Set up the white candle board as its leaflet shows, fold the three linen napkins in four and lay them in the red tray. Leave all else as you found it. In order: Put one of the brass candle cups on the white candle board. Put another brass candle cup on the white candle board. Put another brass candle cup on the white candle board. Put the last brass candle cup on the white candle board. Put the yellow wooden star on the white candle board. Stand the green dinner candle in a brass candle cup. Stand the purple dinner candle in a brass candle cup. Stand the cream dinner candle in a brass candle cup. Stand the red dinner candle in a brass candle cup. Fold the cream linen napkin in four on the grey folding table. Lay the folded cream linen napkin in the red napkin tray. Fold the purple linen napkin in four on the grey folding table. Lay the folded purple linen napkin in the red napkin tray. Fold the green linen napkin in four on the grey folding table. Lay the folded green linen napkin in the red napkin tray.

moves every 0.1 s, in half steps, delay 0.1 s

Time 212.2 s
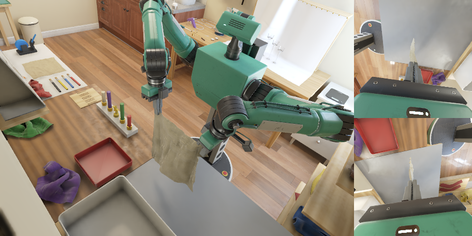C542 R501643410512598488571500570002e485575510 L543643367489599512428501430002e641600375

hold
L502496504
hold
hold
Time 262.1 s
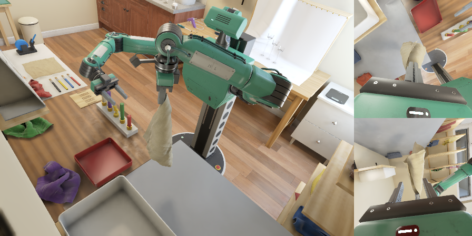C542 R460650431573526437565500576053e429644558 L502616396499600500492500600002e592590396

hold
hold
hold
hold
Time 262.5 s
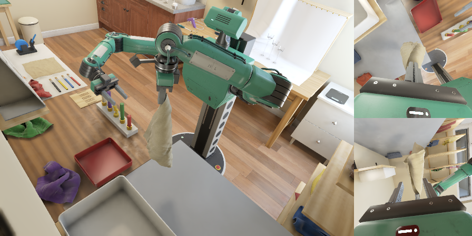C542 R460650431573526437565500576053e429644558 L502616396499600500492500600002e592590396

hold
hold
hold
hold
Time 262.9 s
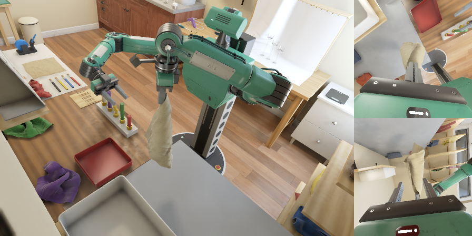C542 R460650431573526437565500576053e429644558 L502616396499600500492500600002e592590396

R513502491500502500500
R524508478502506500496
R537512465504510502500
R545516455504512504497
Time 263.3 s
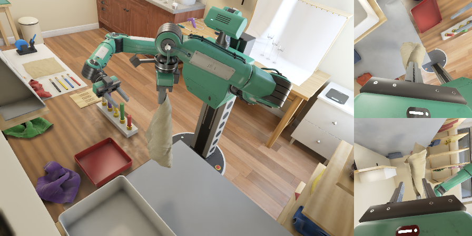C542 R463651427572527435567500574049e429645557 L502616396499600500492500600002e592590396

R552518450504512504500e505488458
R552518448504514502496e507482456 Le494496506
R552520448504514502500e510478453
R550522450504514504497
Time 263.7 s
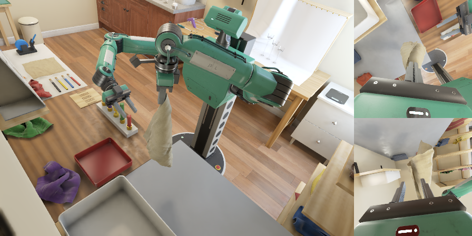C542 R474656416564530430574499567042e430641549 L503616396499600500492500600002e592589396

R545514455502512504500
R539514463502510504500
R528510474502508502500
R517506483502506502500 L502498502
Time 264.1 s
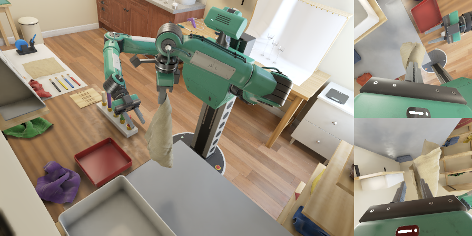C542 R483660406558533425579500561039e433636540 L503616396499600500492500600002e592590397

R509502493
hold
hold
hold
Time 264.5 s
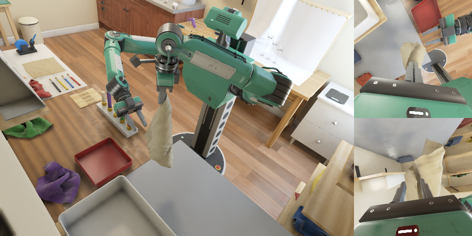C542 R484660404556534424580500559039e434634537 L503616396499600500492500600002e592590397

hold
hold
R508502495
R513506485
R520510475
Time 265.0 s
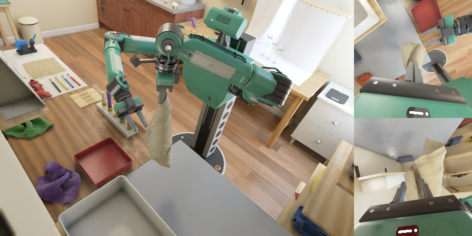C542 R485661403556534424580500560039e434634536 L503616396499600500492500600002e592590397

R524512468
R526512468
R522510474
R515506483
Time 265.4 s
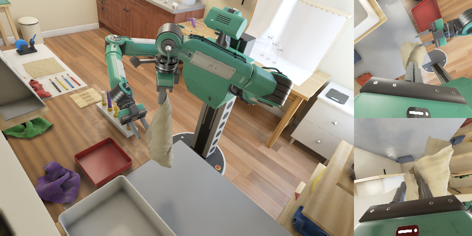C542 R490664396556534425580500560039e436636529 L503616395499600500492500600002e592590397

R511502489
hold
hold
R502498502
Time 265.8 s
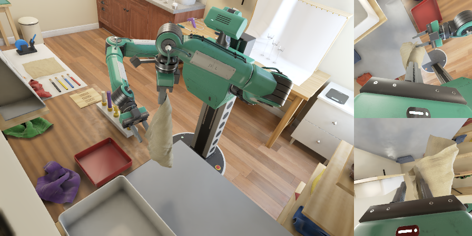C542 R492665394556534424580500559039e438636525 L503616396499600500492500600002e592590397

hold
hold
hold
R502498502500500500461
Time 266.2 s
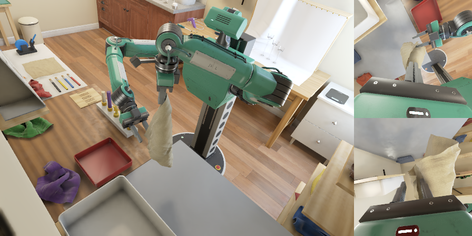C542 R492665394556534424580500559039e438636525 L503616396499600500492500600002e592590397

hold
hold
hold
hold
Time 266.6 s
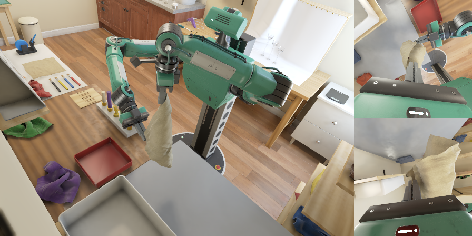C542 R492665394556534424580500559002e438636525 L503616396499600500492500600002e592590397

hold
hold
hold
R500498504
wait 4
B496501506
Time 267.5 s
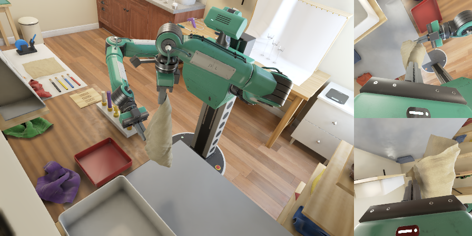C542 R492665394556534424580500560002e438636526 L503616396499600500492500600002e592590397

B488502519
B478504535
B469505549
B462506558
